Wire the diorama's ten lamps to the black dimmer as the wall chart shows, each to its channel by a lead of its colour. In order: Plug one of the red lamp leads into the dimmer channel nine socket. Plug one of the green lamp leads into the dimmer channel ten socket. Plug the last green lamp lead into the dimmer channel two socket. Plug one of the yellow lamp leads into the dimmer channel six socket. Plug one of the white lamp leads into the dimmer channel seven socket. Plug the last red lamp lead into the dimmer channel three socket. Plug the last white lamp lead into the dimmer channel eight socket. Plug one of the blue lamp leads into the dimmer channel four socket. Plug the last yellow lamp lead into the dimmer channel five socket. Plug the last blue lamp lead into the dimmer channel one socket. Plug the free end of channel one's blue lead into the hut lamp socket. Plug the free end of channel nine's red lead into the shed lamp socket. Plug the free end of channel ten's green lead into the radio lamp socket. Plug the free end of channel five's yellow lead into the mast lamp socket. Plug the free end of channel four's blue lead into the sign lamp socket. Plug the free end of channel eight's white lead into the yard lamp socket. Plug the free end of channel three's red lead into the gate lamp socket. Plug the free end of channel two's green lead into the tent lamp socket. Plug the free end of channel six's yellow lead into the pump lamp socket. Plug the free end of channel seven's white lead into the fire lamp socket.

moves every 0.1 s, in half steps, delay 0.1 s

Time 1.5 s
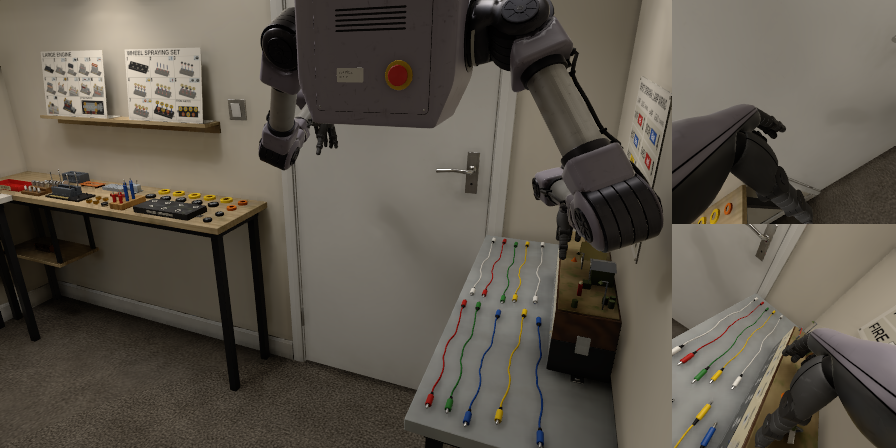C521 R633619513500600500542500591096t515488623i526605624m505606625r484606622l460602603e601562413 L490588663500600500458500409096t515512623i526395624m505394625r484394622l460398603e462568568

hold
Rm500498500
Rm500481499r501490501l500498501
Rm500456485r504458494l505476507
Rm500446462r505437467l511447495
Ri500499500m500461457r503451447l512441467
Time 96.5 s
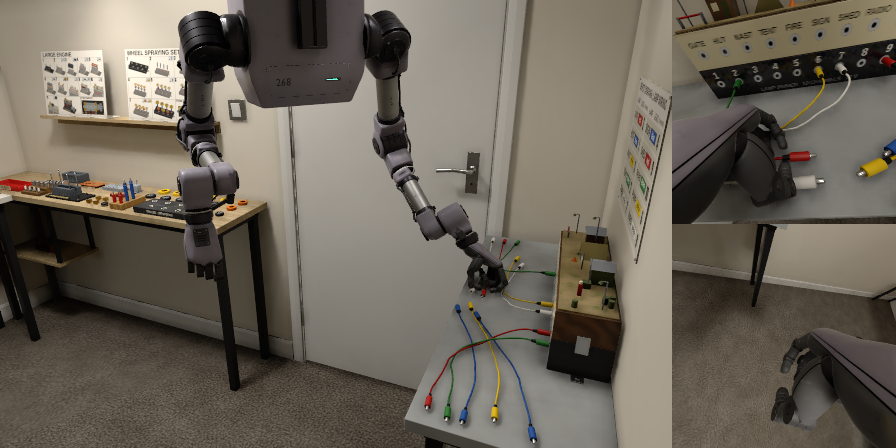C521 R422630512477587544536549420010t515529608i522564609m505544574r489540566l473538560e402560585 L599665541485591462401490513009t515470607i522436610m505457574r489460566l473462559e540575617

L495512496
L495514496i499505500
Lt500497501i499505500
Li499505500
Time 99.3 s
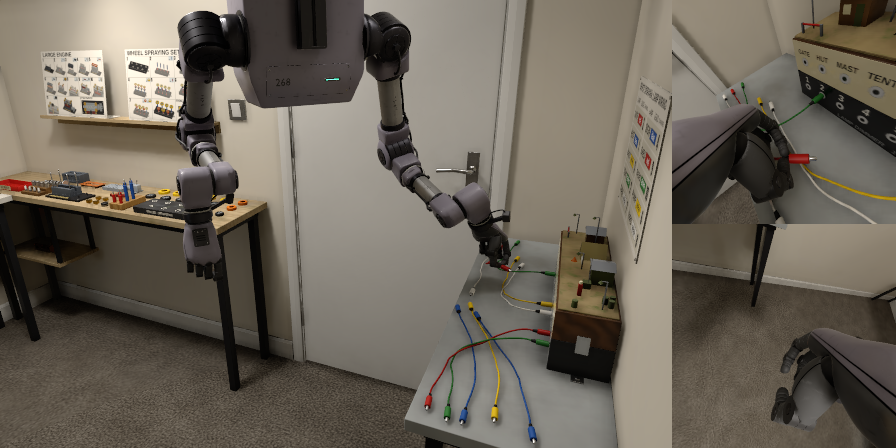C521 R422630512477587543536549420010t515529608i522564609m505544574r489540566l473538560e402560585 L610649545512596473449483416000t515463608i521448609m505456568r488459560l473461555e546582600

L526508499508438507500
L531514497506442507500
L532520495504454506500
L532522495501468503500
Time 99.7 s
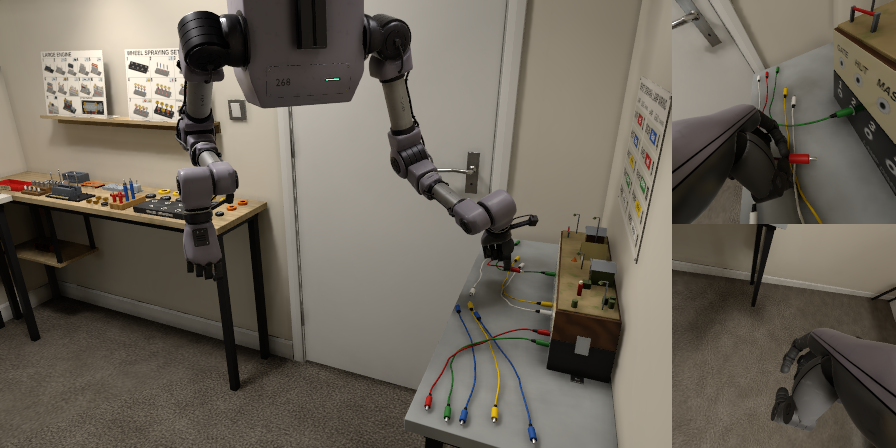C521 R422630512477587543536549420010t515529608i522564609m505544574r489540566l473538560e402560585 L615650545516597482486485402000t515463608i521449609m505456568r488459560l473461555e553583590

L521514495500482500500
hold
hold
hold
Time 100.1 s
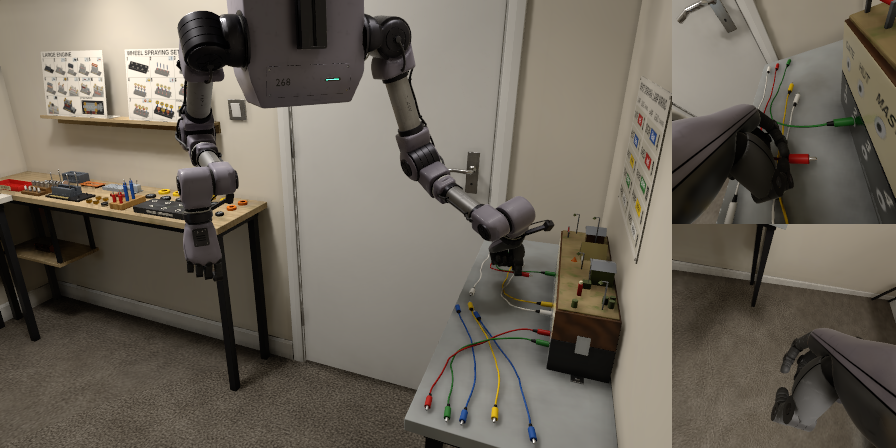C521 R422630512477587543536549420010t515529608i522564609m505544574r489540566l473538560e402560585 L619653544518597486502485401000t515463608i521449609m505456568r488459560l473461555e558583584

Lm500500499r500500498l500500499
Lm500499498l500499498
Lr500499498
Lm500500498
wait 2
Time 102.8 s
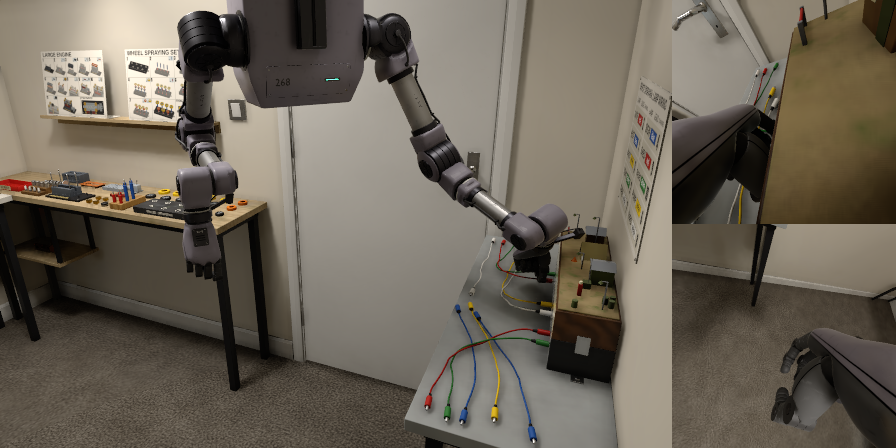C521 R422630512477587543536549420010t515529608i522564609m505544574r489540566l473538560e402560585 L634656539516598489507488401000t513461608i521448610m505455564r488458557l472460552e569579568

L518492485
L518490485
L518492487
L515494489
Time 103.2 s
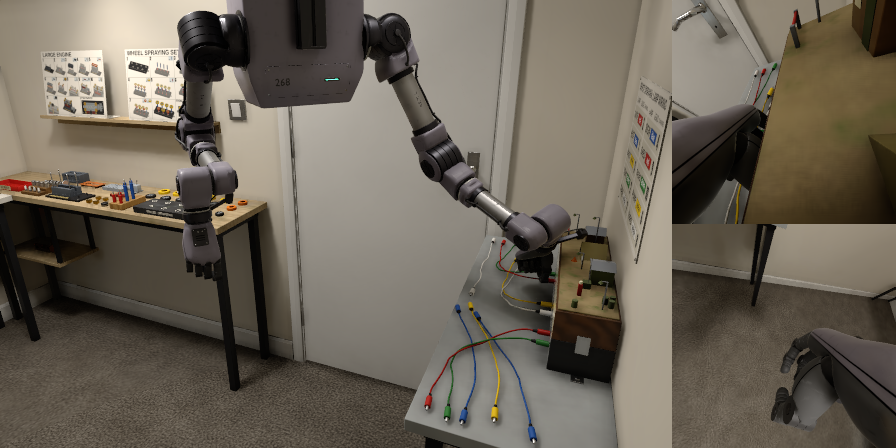C521 R422630512477587544536549420010t515529608i522564609m505544574r489540566l473538560e402560585 L635656539516598489507488401000t513460607i521447611m505455563r488457556l472460551e570578566

L515490489
L515488489
hold
hold
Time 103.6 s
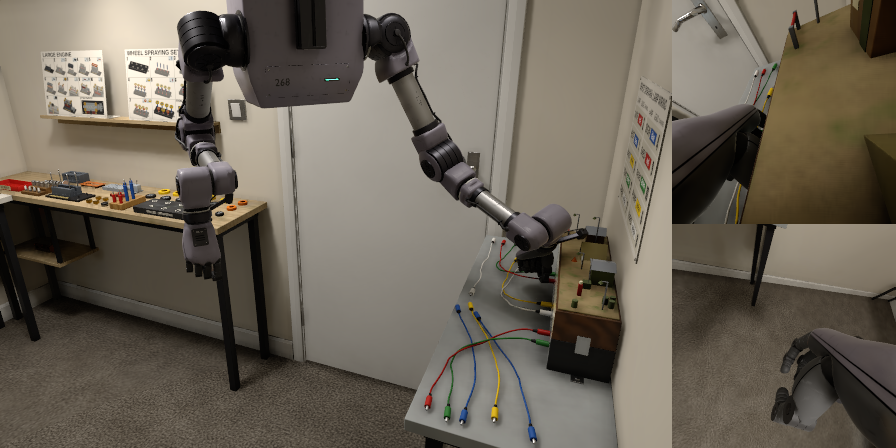C521 R421630512477587544536549420010t515529608i522564609m505544574r489540566l473538560e402560585 L635656538516598489507488401000t512460607i521447611m505455563r488457556l472460551e570578566

L506496496t504493497
L497500501500500500500t504497498i500506495m500501502r500501502l500500501
L497502501t503505500i500496498m500501507r500501505l500501504
L495498502t502510501i501489499m500501508r500503507l501502508
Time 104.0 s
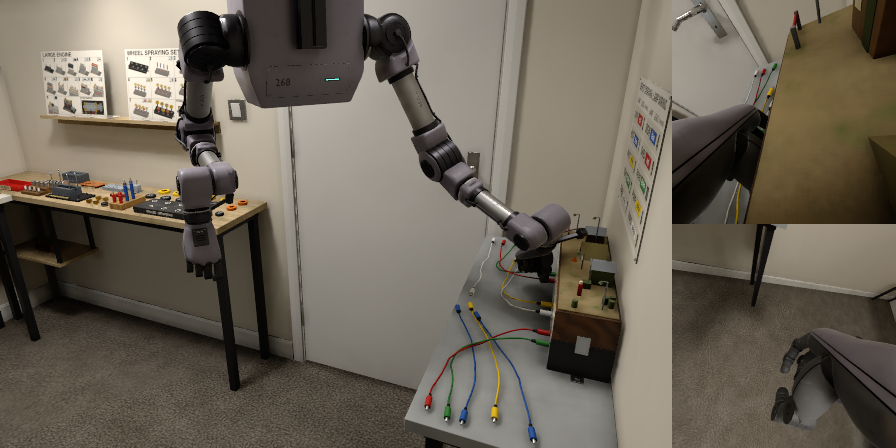C521 R422630512477587543536549420010t515529608i522564609m505544574r489540566l473538560e402560585 L635656539516598489507488401000t513461608i521448611m505455564r488457557l472460551e570579567

L485478507500504500500t502510501i501488500m500501507r500502507l501502506
L466462517500510500500t501508501m500500505l500501504
L438464530500526500500t500503500i500498500
L416474537498544499500t499500500r500500501
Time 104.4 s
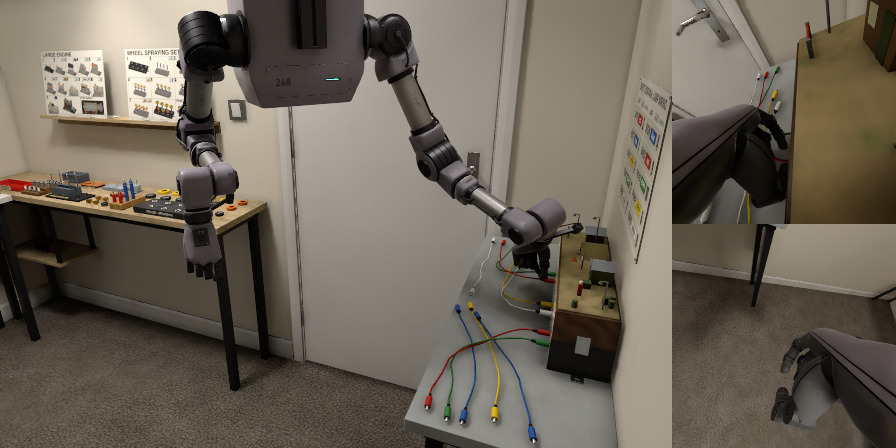C521 R422630512477587543536549420010t515529608i522564609m505544574r489540566l473538560e402560585 L630650541516598488501488401011t516472608i522436609m505457574r489460565l473463559e565581579

L420490532495556496500t500499500
L441502521494562493500
L455508511492564493500
L460510509492564493500
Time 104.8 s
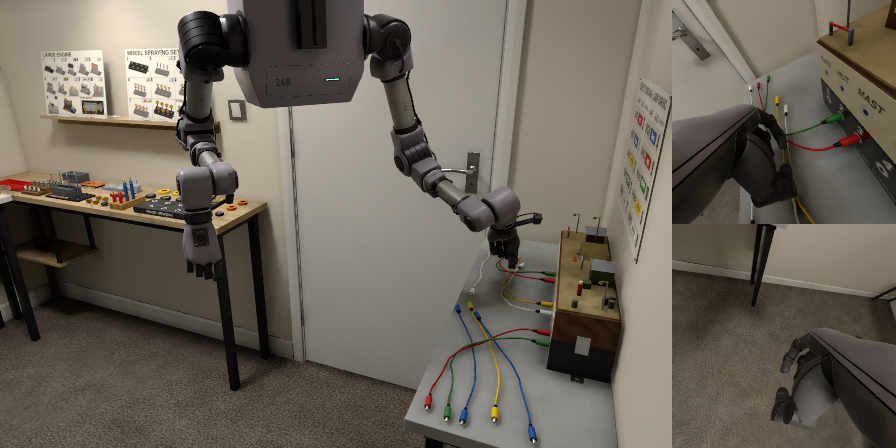C521 R422630512477587543536549420010t515529608i522564609m505544574r489540566l473538560e402560585 L615649546513597479460486409010t515471608i522436609m505457574r489460566l473462560e550581599

L463512508490564492500
L463512508490564492500
L465512508489562494500
L466512506489564494500
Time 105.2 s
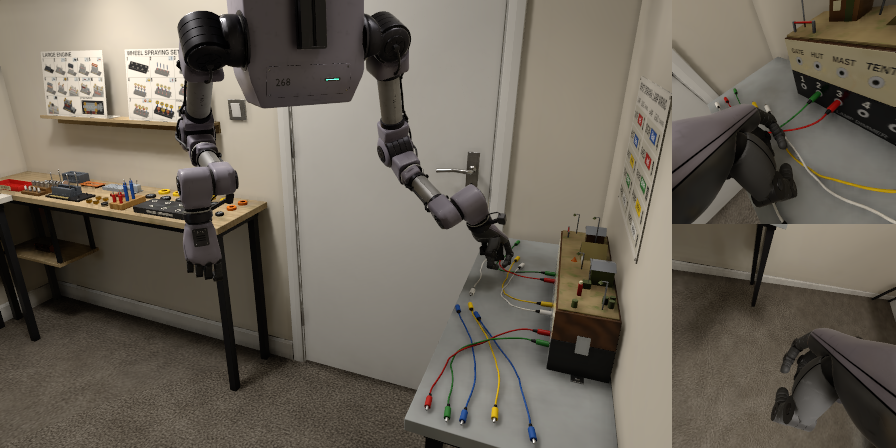C521 R422630512477587544536549420010t515529608i522564609m505544574r489540566l473538560e402560585 L608651547507595470427484434010t515471608i522436609m505457574r489460566l473462560e543578610

L466512506490564492500
L464512504490564492500
L466512506489562494500
L467510507489560494500
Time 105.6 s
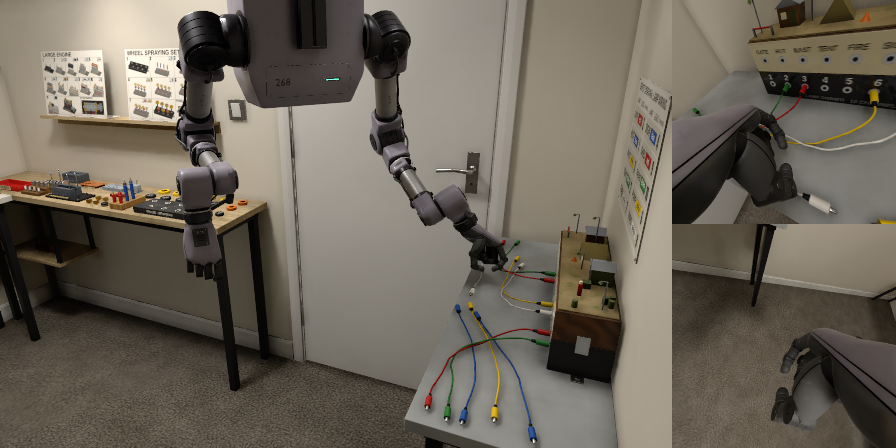C521 R422630512477587544536549420010t515529608i522564609m505544574r489540566l473538560e402560585 L600653548496593464404486475010t516471608i522436609m505457574r489460566l473462560e538572622

L474508505491548495500
L482506504495536496500
L490504503496520499500
hold
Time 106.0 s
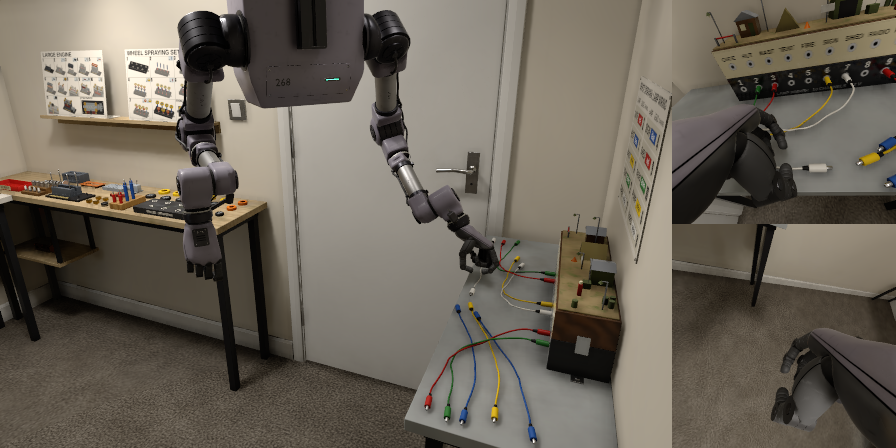C521 R422630512477587543536549420010t515529608i522564609m505544574r489540566l473538560e402560585 L594655549486592463401490512010t515471608i522436609m505457574r489460566l473462560e539567629

hold
hold
hold
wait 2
L495514485500498500500
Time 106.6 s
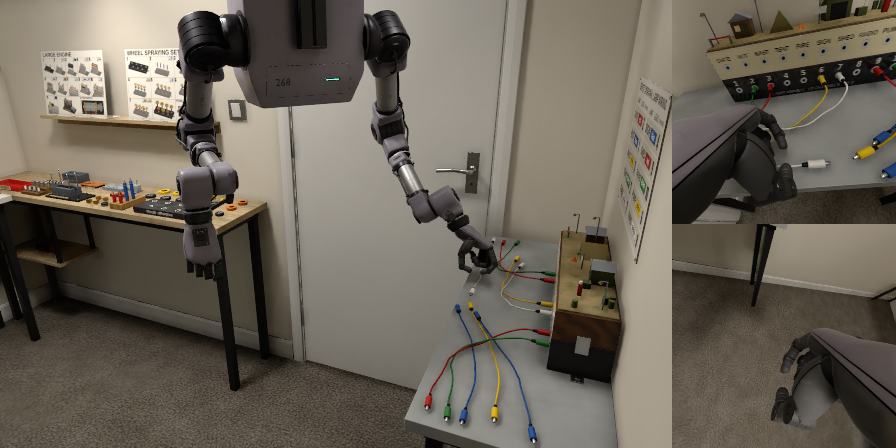C521 R422630512477587543536549420010t515529608i522564609m505544574r489540566l473538560e402560585 L594655549485591462402490515010t515471608i522436609m505457574r489460566l473462560e540566629

L488530474500494500500
L486540469500494500500
L490538475500496500500
L493532485
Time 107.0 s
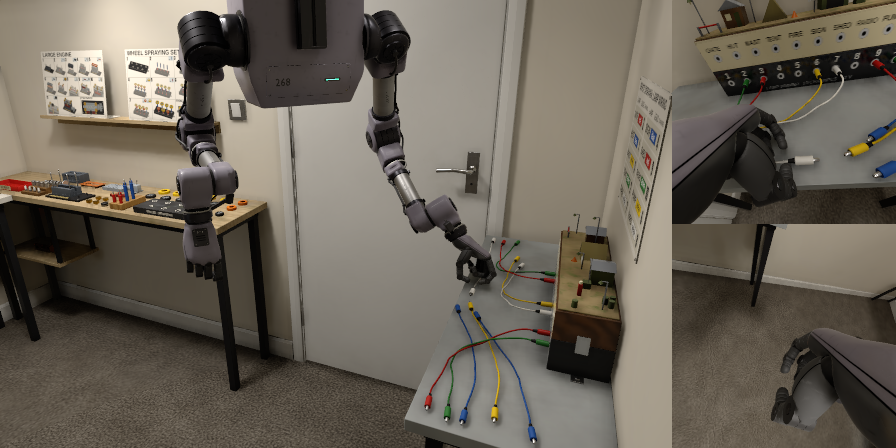C521 R422630512477587543536549420010t515529608i522564609m505544574r489540566l473538560e403560585 L592662543486591461401490511010t515471608i522436609m505457574r489460566l473462560e535573621

L496524494
L500514500
hold
hold
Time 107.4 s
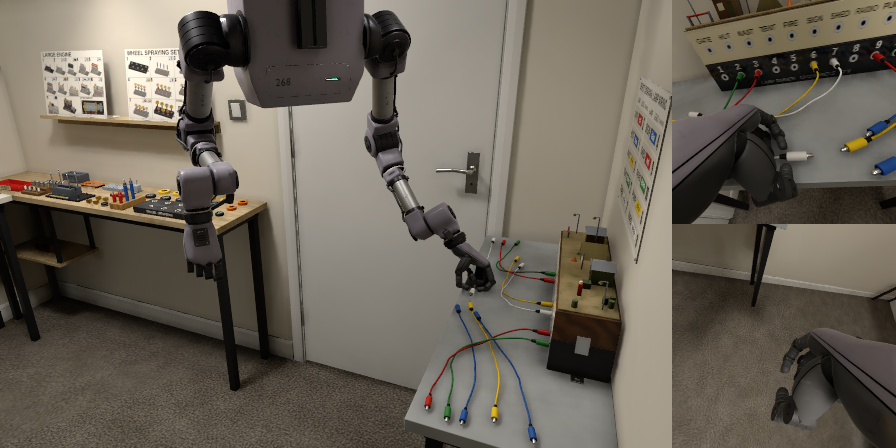C521 R422630512477587543536549420010t515529608i522564609m505544574r489540566l473538560e402560585 L591665542486591461401490511010t516472608i522437608m505457574r489460566l473462560e534574619

L499508502i500500501
L499510502t500496500i500503501
hold
Li500503502
Lt499497501i500503502
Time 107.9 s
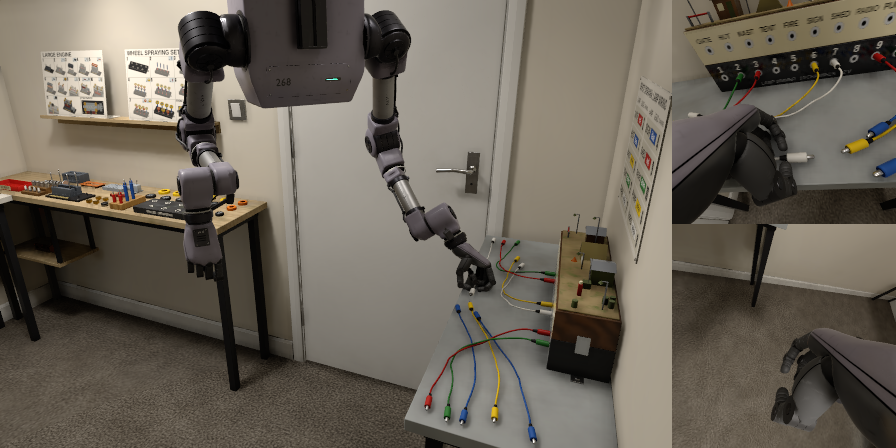C521 R422630512477587543536549420010t515529608i522564609m505544574r489540566l473538560e402560585 L592665542487591461401491511006t516469607i522440608m505457574r489460566l473462560e535574619

Li500503501
Lt499497501i499504501
Lt499497501
L497510503502498501500i499504501
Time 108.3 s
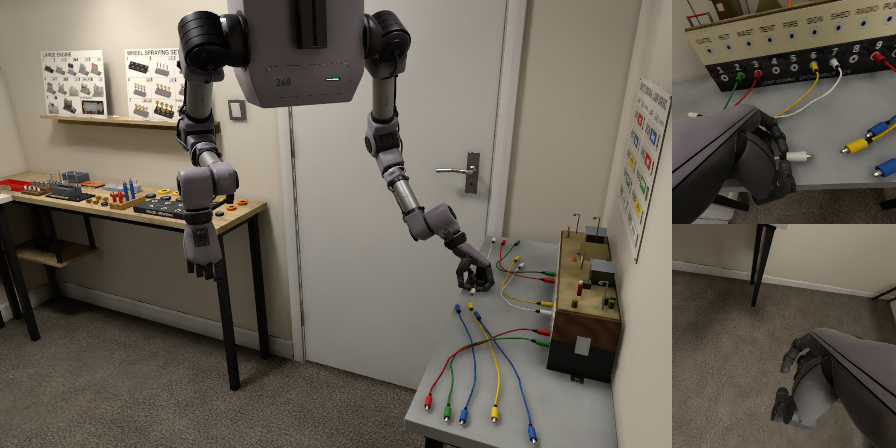C521 R422630512477587543536549420010t515529608i522564609m505544574r489540566l473538560e402560585 L592665542487591461401490511001t516466608i522444609m505457574r489460566l473462560e535574619

Lt499497501i499504501
Lt499501501i500499501
Lt500498499i500501499m500500499r500500499l500500499
L497506503t500496499i500503498m500500497r500500497l500500498
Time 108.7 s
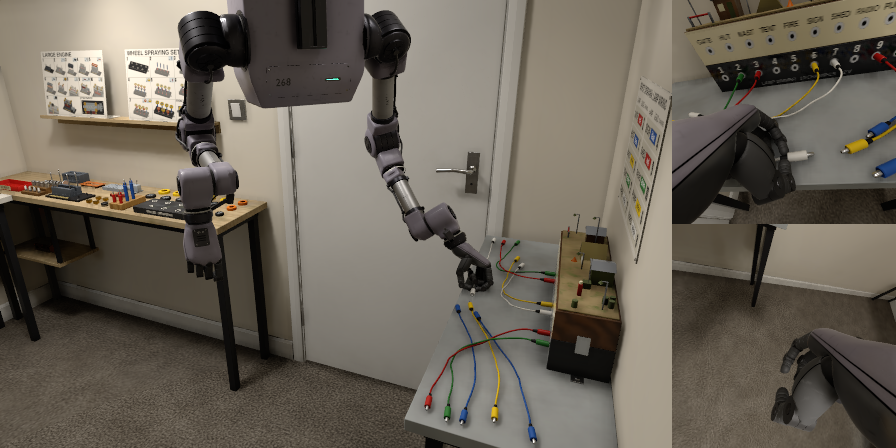C521 R422630512477587543536549420010t515529608i522564609m505544574r489540566l473538560e402560585 L592665542487591461401491511000t516466607i522446608m505457574r489460566l473462559e534574619

L498484506t500495499i500504499l500500497
L500458504501498503500t500494499i500505498m500500497r500500497
L506438489503482503500t501493498i500506497m500500497r500500497l500500498
L507436471504464508500m500500497l500500498
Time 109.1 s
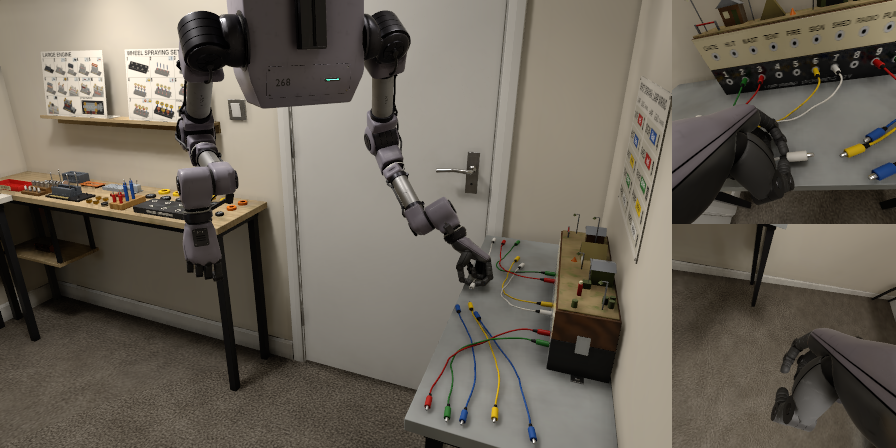C521 R422630512478587544536549420010t515529608i522564609m505544574r489540566l473538560e402560585 L592657542488592462401489505000t515464607i521447609m505456570r489460562l473462556e534572622

L499458451505450510500i500507496m500500497r500500497l500500498
L498478437506440513500t502493497m500500497l500500498
L495490428506438513500i499508495m500500497r500499497l500499498
L497494428506438513500t502492497i499509495m500500497l500499498
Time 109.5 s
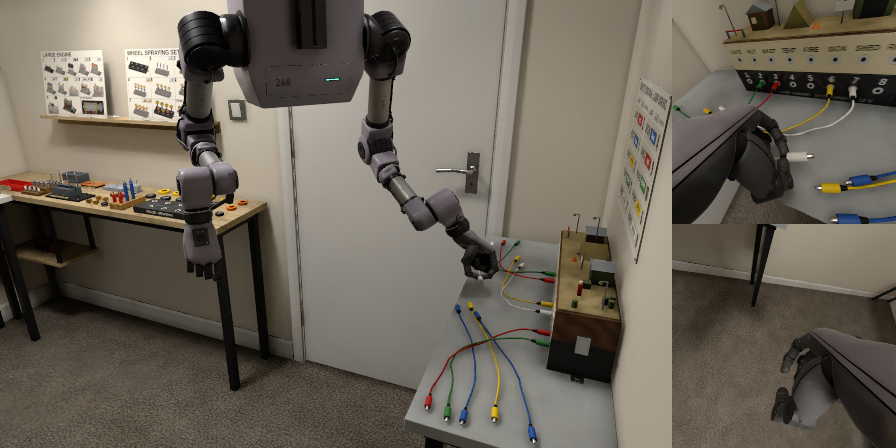C521 R422630512477587543536549420010t515529608i522564609m505544574r489540566l473538560e403560586 L592652532494592461406482470000t515463607i521447609m505456567r489460559l473462554e529578612

L497494428508436514500m500500497r500499498l500499498
L497494428508436514500
L496494426508436512500t502492497m500499498r500499499l500499499
L497494428508436512500
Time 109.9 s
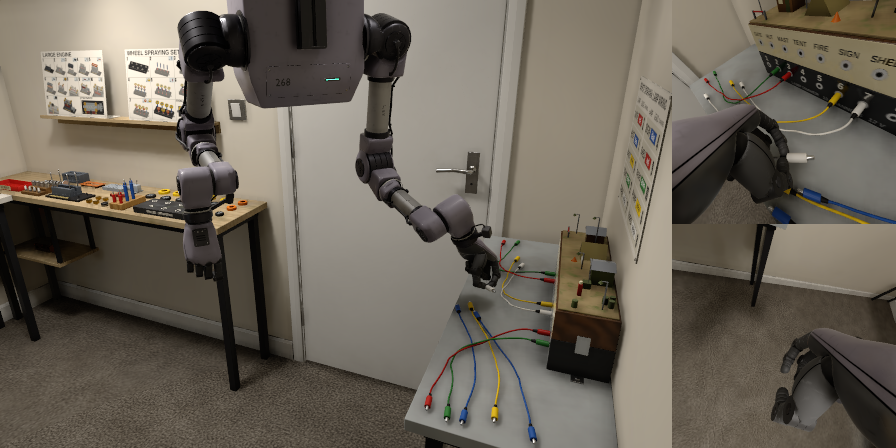C521 R422630512477587543536549420010t515529608i522564609m505544574r489540566l473538560e403560586 L592650515504594465436476427000t514462607i521448609m505456563r488458556l473461552e527587579

L498494431508438514500
L500496432506438513500
L507502434507440511500
L515508444505444510500
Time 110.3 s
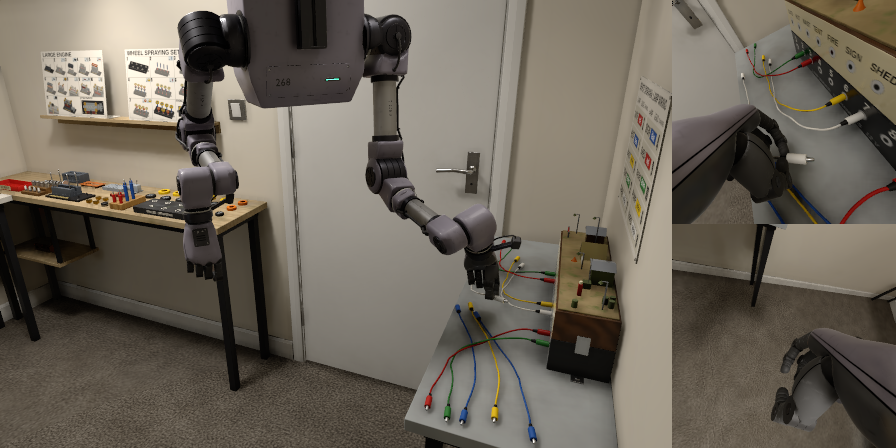C521 R422630512477587543536549420010t515529608i522564609m505544574r489540566l473538560e403560586 L592650503509595472472475407000t514462608i521448609m505455562r488458556l472461551e532586561

L523514462502454507500
L527520478501468503500
L518516492500482500500
hold
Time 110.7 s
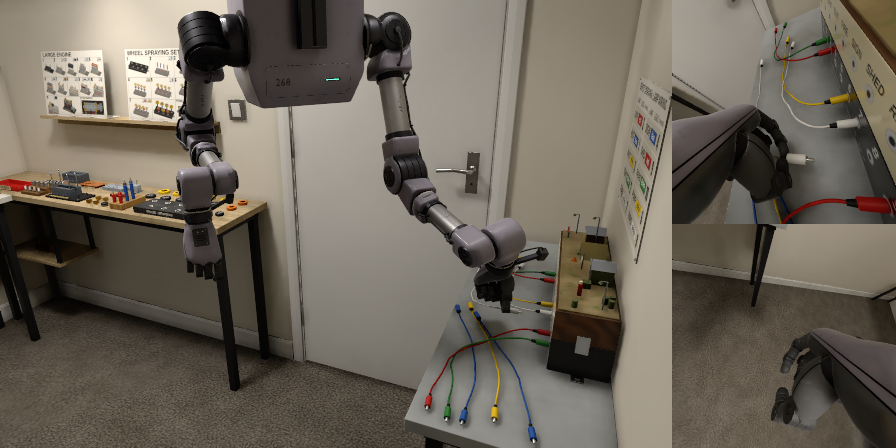C521 R422630512477587543536549420010t515529608i522564609m505544574r489540566l473538560e402560585 L597653496514596477503476403000t514462608i521448609m505455562r488458556l472461551e544581544

Lt503493497i500508496r500499499l500499499
Lt502496498i499505497
Lt502497499i500504498m500500501r500499500
Li500505498r500500501l500500501
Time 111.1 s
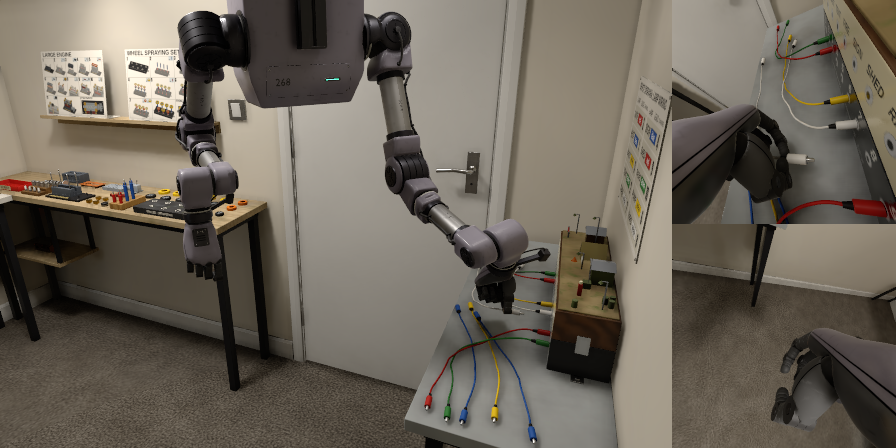C521 R422630512477587543536549420010t515529608i522564609m505544574r489540566l473538560e402560585 L597653496514596477503476403000t514462608i521448610m505455563r488457555l472460550e544581544

hold
Lm500500501r500501501
hold
hold
L519506490501494498500
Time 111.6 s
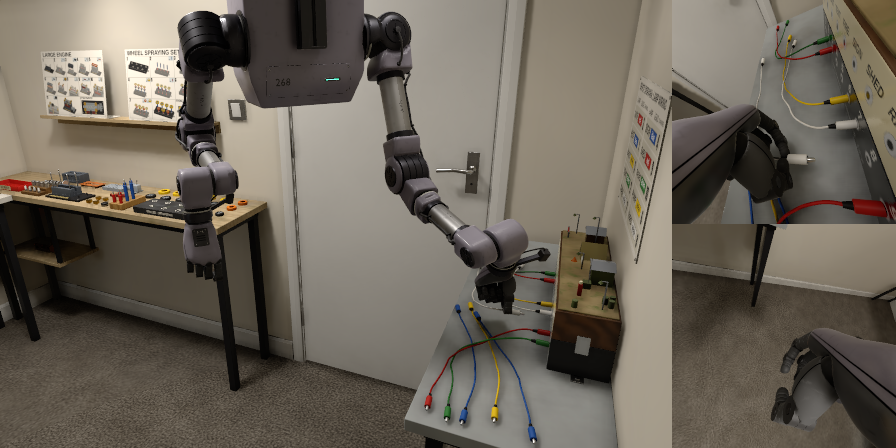C521 R422630512477587543536549420010t515529608i522564609m505544574r489540566l473538560e402560585 L597653496514596477503476403000t514463608i521448610m505455564r488458557l472460551e544581544

L537512480501490498500
L547512477501492498500t502495498i500505497
L542512479t502494497i499506496
L533506485t502493497i499507495m500500499
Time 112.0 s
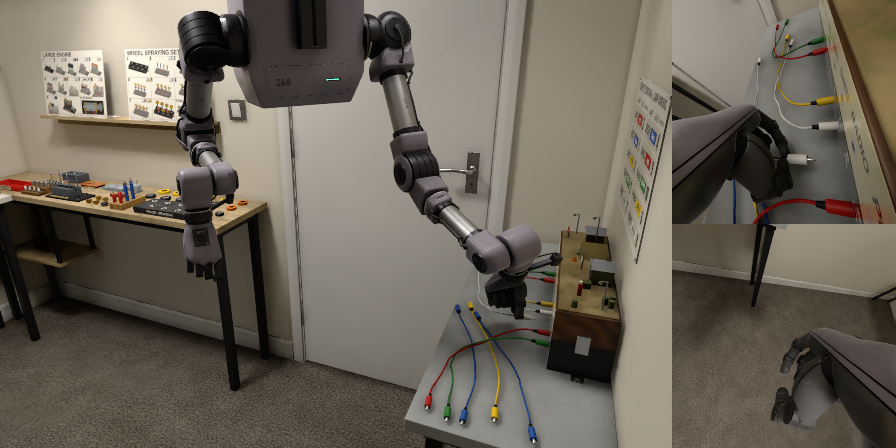C521 R422630512477587543536549420010t515529608i522564609m505544574r489540566l473538560e402560585 L604656492516596478507477403000t514463608i521448610m505455564r488458557l472460551e550578538

L524500488t502492497i499508495r500499499
L515500493t502493497i499507496l500500499
L510500495t502496498i499505497
L510500497
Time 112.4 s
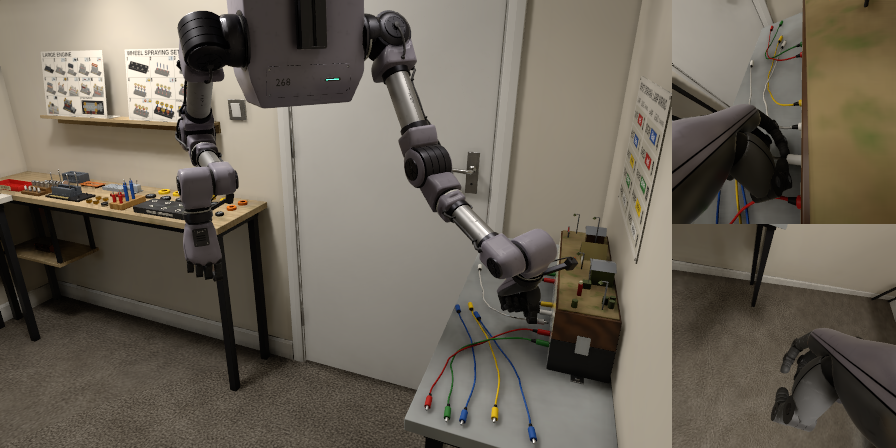C521 R422630512477587543536549420010t515529608i522564609m505544574r489540566l473538560e402560585 L609656490516596478508477403000t514462608i521449610m505455563r488457556l472460551e555573532

L508498495m500500501r500501501l500500501
L508498495
L509496493t502495498
L508496495t503494498i500507496
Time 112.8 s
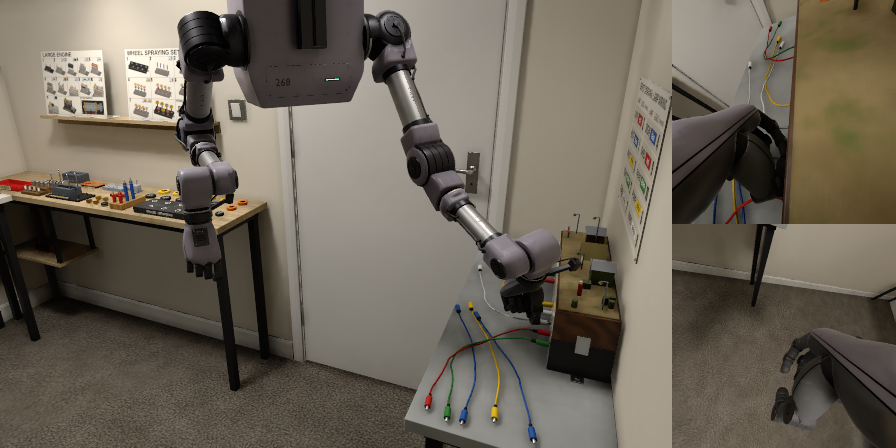C521 R422630512477587543536549420010t515529608i522564609m505544574r489540566l473538560e402560585 L611657489516596478508477403000t514462608i521448610m505455564r488458557l472460552e556571530

Lt503493497m500500499r500499499
Lt503492497i499509494l500500499
Lt503492496i499510493
L508496496t503491496i499511493
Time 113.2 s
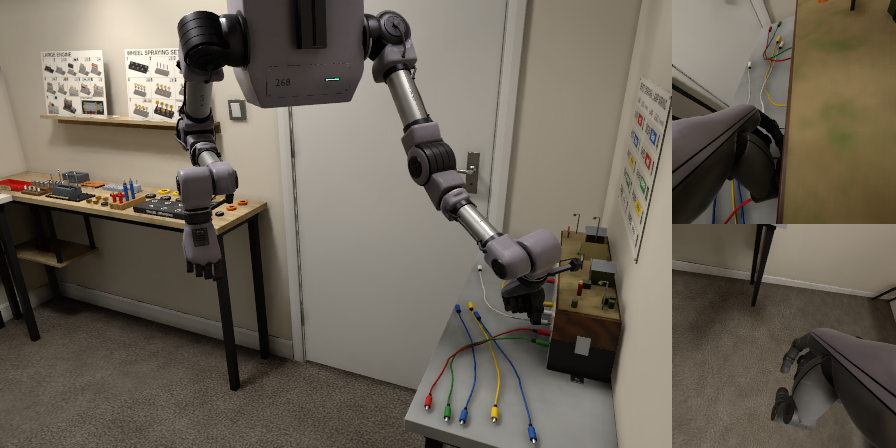C521 R422630512477587543536549420010t515529608i522564609m505544574r489540566l473538560e402560585 L611656489516596478508477403000t514462608i521448611m505455563r488457556l472460551e557571530

L511496493
L514496490
L518494487
L519492488
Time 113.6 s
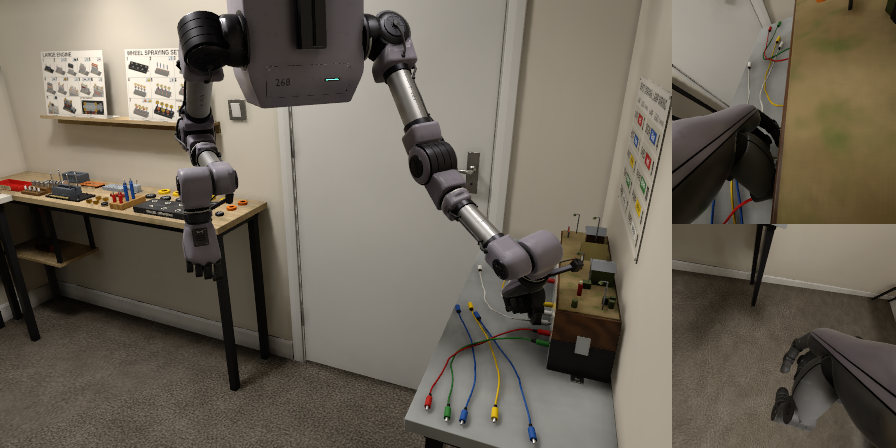C521 R422630512477587543536549420010t515529608i522564609m505544574r489540566l473538560e402560585 L611657489516596479508477403000t513461608i521447611m505455563r488457556l472460551e558570528

L520490486
L521490484
L521488484
L523486485
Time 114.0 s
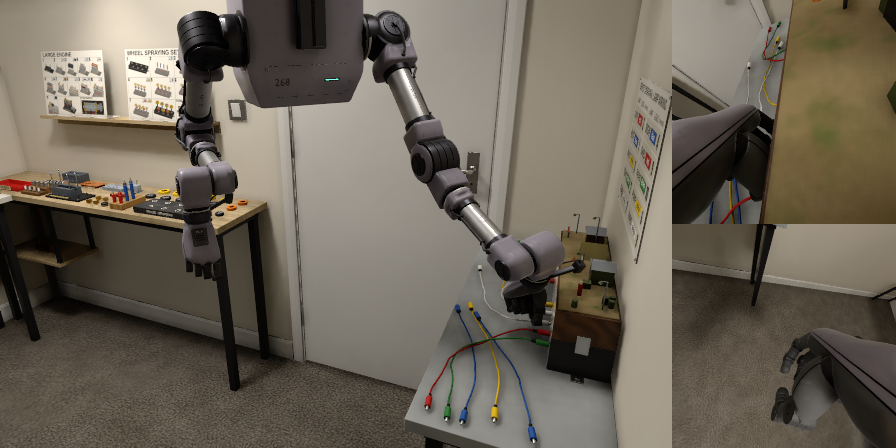C521 R421630512477587544536549420010t515529608i522564609m505544574r489540566l473538560e402560585 L612657489516597479508478403000t512460607i521446611m505455563r488457556l472460551e558569527

hold
L522484487
hold
hold
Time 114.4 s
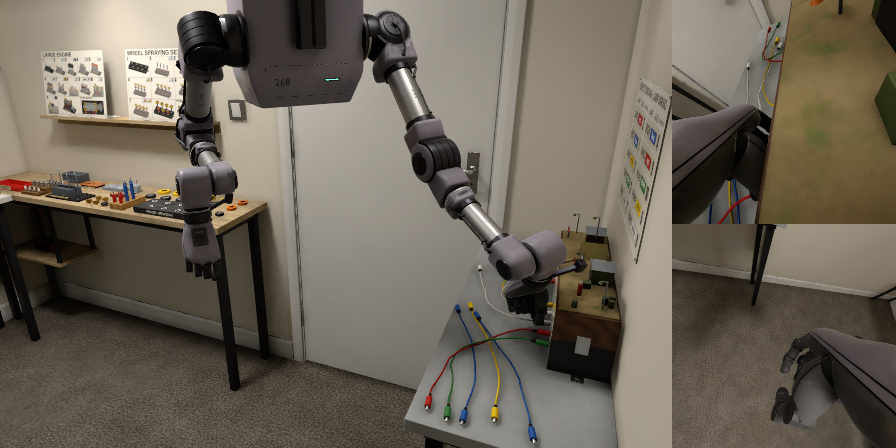C521 R422630512477587544536549420010t515529608i522564609m505544574r489540566l473538560e402560585 L613656488516596479508477403000t512459607i521446611m505455563r488457556l472460551e559569527

hold
L507496494500500500500t503495497i499509494
L498500499t501498499i500503498
L497500501t499500500i500499500
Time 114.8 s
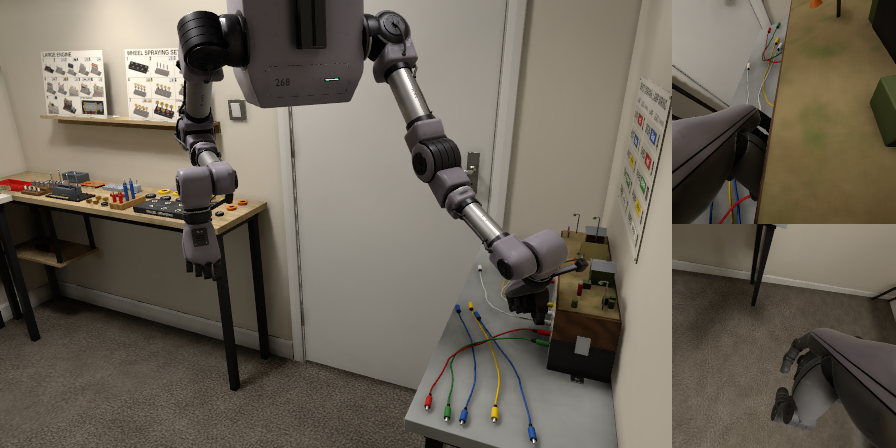C521 R422630512477587544536549420010t515529608i522564609m505544574r489540566l473538560e402560585 L613656488516596479509477403000t513460607i521446611m505455563r488457556l472460551e559569527

L496496500t500501500
L485480505502504501500i500499500
L467462513502508501500t500501500i500499500
L435460531500522500500t500503500i500497500m500500501
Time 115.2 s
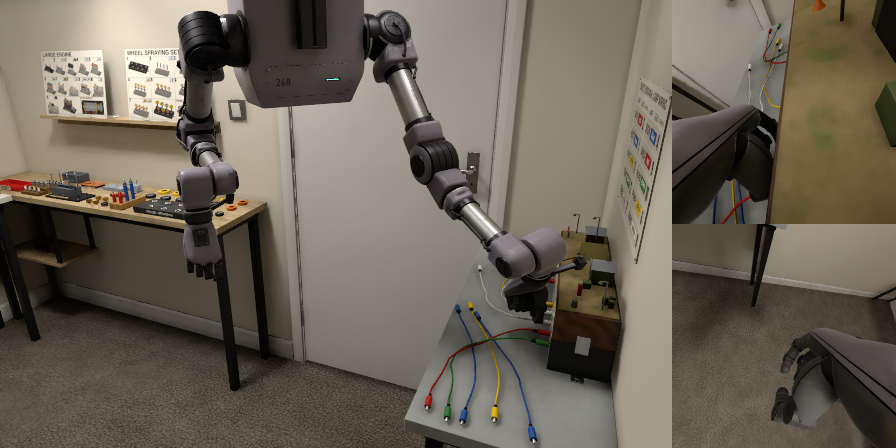C521 R422630511477587543536549420010t515529608i522564609m505544574r489540566l473538560e402560585 L610653489515597479507478403000t512461608i522445611m505455563r488457556l472460551e554574533

L420466543498534499500t502507500i501494499m500501505r500502504l500501504
L454474538493542497500t502510501i501492499m500500506r500501505l501503505
L505474526487548495500t502507501m500500506r500501505l501502506
L526474522487552495500m500500506r500501505l500501504
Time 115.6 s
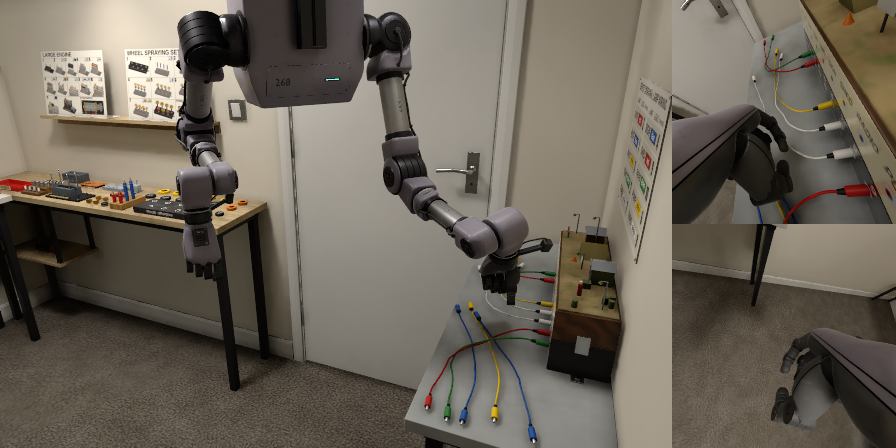C521 R422630512477587544536549420010t515529608i522564609m505544574r489540566l473538560e402560585 L599646496510595472481474405007t514469608i522437610m505456568r488458560l473462555e542584552

L514478526488556498500t501501500r500501505l500500503
L498480533493562497500r500501504l500500502
L489478541497570497500m500500501
L475480548501572498500
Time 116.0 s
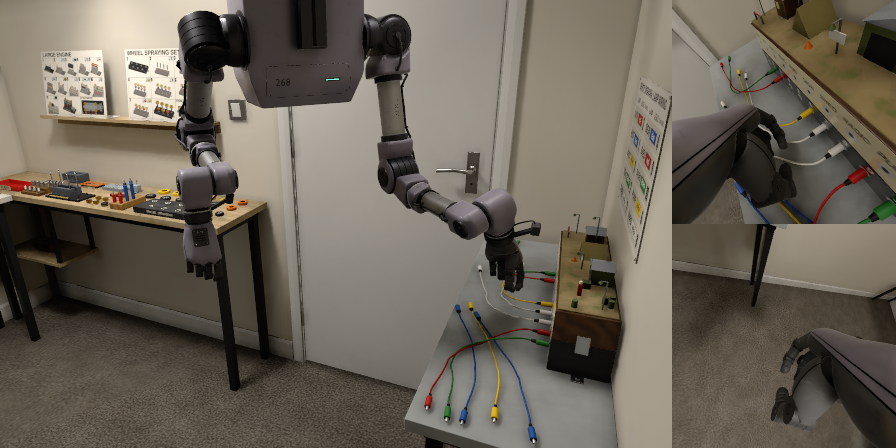C521 R422630512477587544536549420010t515529608i522564609m505544574r489540566l473538560e402560585 L601640502498593463442469425010t515471608i522436610m505456573r489460566l473462559e539587569

L466484551504570500500m500500501
L458488555508570501500
L453492557510570502500
L446494563512570502500
